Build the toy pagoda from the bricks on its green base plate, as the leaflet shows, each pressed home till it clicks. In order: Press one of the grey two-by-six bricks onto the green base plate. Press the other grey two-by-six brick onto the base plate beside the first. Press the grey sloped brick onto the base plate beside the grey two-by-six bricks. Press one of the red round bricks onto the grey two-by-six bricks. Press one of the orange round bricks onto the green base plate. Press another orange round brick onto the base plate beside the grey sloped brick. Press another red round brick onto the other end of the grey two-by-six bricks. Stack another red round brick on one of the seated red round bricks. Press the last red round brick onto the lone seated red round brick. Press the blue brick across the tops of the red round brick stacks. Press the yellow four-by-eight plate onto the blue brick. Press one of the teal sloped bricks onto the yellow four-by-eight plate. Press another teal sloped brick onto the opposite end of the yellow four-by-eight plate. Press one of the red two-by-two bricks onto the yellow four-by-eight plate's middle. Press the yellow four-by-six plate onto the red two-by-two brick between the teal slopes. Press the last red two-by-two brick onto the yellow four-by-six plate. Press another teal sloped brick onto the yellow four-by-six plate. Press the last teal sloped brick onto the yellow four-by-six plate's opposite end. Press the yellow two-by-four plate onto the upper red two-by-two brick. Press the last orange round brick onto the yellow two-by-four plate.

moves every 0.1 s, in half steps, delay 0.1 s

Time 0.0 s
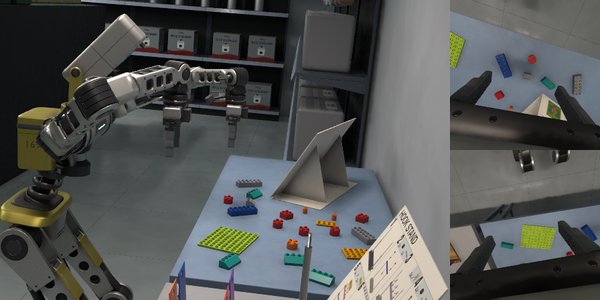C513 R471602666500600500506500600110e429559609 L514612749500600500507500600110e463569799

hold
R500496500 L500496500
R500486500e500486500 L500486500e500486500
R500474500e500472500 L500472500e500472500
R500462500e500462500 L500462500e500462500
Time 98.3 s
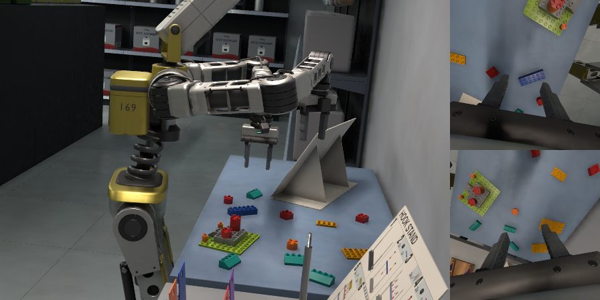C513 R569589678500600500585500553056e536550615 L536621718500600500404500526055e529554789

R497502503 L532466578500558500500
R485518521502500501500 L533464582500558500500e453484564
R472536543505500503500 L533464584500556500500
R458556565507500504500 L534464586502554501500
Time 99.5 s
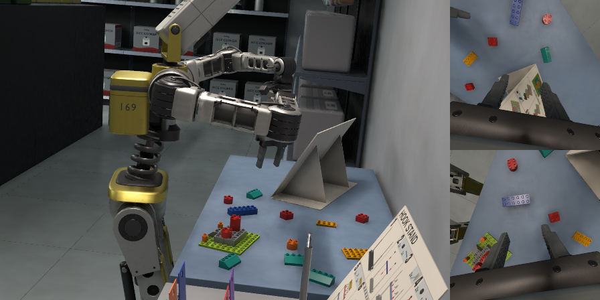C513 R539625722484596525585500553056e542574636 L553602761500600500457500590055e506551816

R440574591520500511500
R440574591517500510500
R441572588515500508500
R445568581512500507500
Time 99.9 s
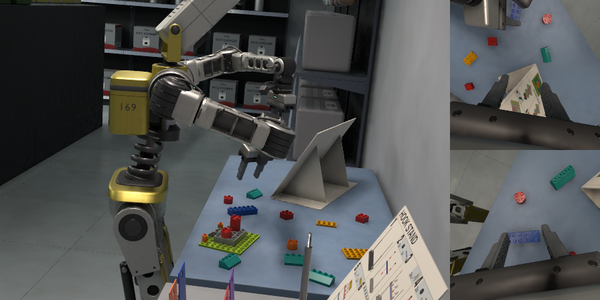C513 R525641742477590537585500553056e539588649 L553602761500600500457500590055e506551816

R451560573512500505500
R465544555509500504500
R480530532
R492514515
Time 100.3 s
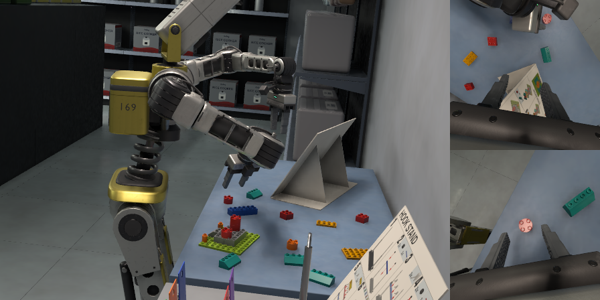C513 R517651754473587542585500553056e534596659 L553602761500600500457500590055e506551816

R497504505
hold
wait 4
R501500498
hold
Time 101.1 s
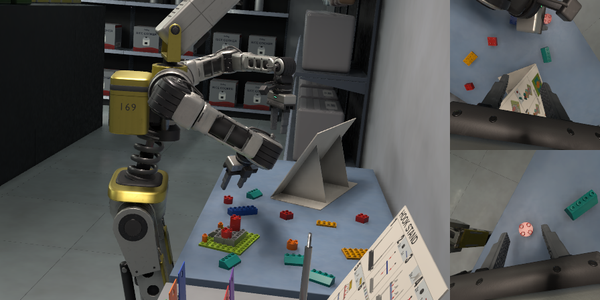C513 R516652755474587542585500553056e534596660 L553602761500600500457500590055e506551816

R502500499
hold
hold
R495520505
R491540511501502502500
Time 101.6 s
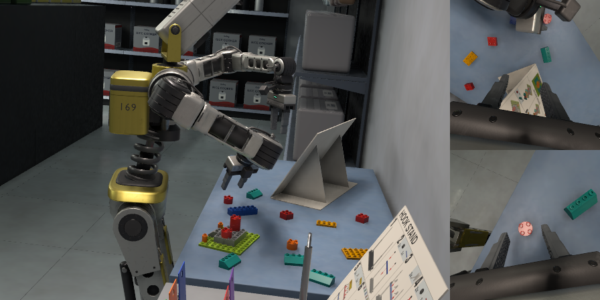C513 R517652755474587542585500553056e533597660 L553602761500600500457500590055e506551816

R491548513
R492542510
R494534508
R497524505
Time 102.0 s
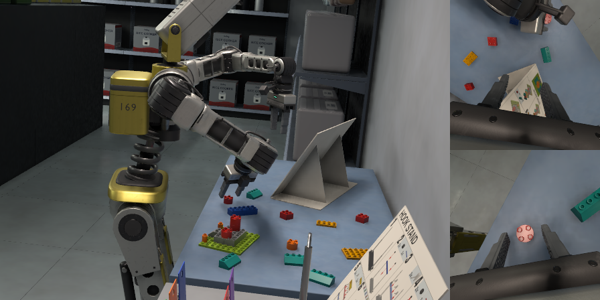C513 R515662757473586542585501552056e530601663 L553602761500600500457500590055e506551816

R499510504
hold
R500500500
R499500498500500500460
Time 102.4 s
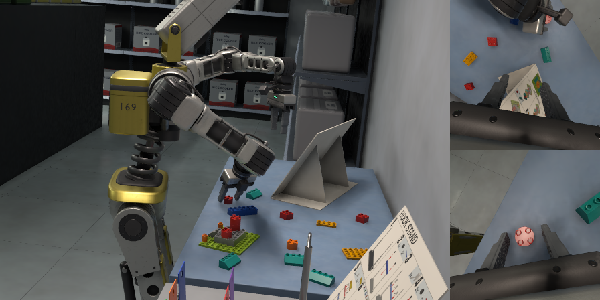C513 R514664758473586543585500552056e529602663 L553602761500600500457500590055e506551816

R500500500500500500460
R500500500500500500460
R500500500500500500470
hold
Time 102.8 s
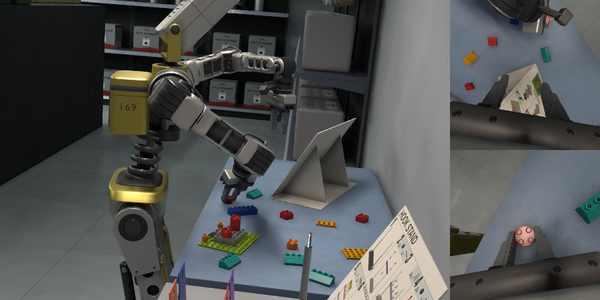C513 R514664758473586543585500552030e529602663 L553602761500600500457500590055e506551816

hold
R500474494
R499450480500498500500
R499446442500492500500 L500500500
R499452403500486500500
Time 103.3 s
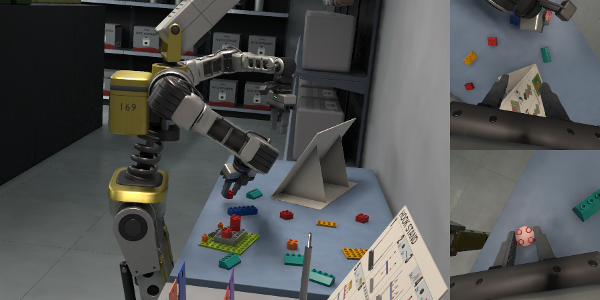C513 R514656752473587542584500554030e533598657 L553602761500600500457500590055e506551816

R497462383500480500500
R495470375500476500500
R495474373498474501500
R495474373499474502500
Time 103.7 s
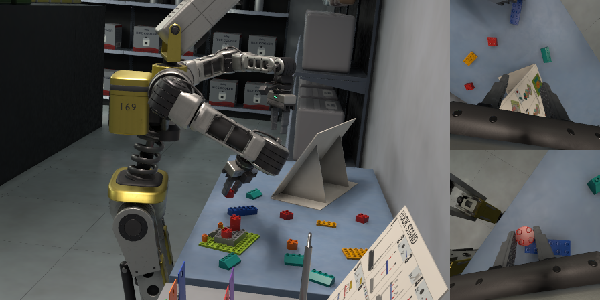C513 R514649725467587537574499567030e536592633 L553602761500600500457500590055e506551816

R495476373499472502500
R495476373500470500500
R495476373500470500500
R495476373498472501500e459456403
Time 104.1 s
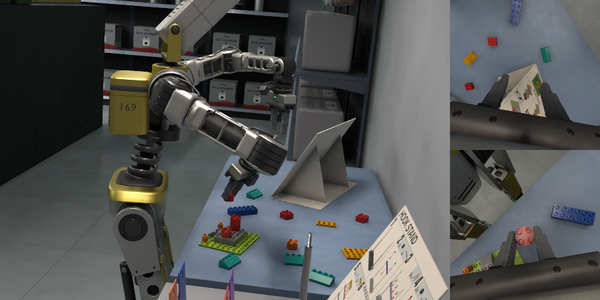C513 R513644701461587531561499580030e532587615 L553602761500600500457500590055e506551816

R495478373499474502500
R497484374499476502500
R498500387498480501500
R497518404498484501500
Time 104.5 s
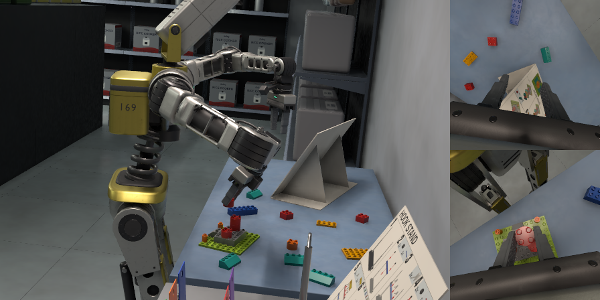C513 R512640671456587522544500590030e517578591 L553602761500600500457500590055e506551816

R497538435500490500500
R501548466500494500500
R501544487
R499532498
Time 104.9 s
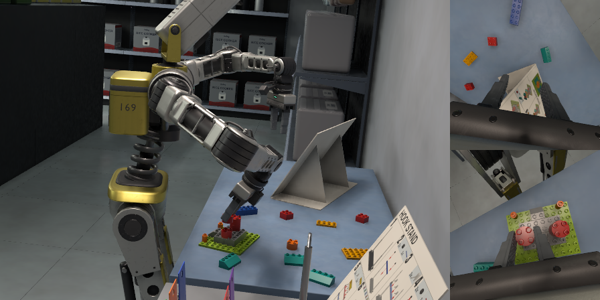C513 R511649662454586520539500592030e512579587 L553602761500600500457500590055e506551816

R500516500
hold
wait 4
R502502499
R502504501
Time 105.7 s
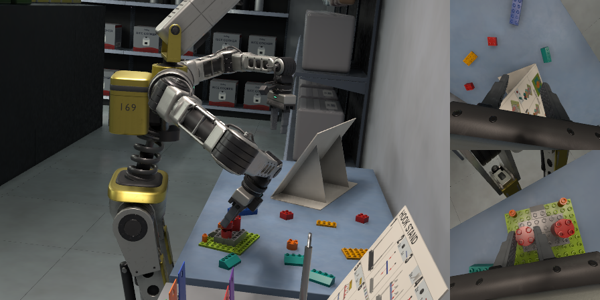C513 R512651662454587520539500592030e512580587 L553602761500600500457500590055e506551816

R502508501
R500510500
R500512500
R500514500
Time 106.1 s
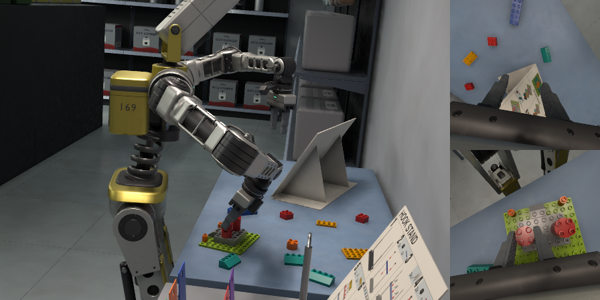C513 R512652662454587520539500592030e512581588 L553602761500600500457500590055e506551816

R499518498500502500500
R498518499
R498518499498502499500
hold
hold
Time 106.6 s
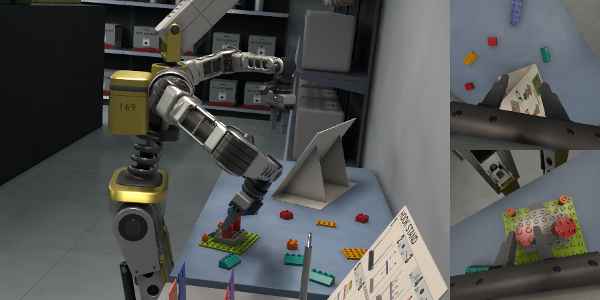C513 R512653662454586520540500592030e512581588 L553602761500600500457500590055e506551816

R499508498500500500500
R500502500500500500512
R500500500
hold
hold
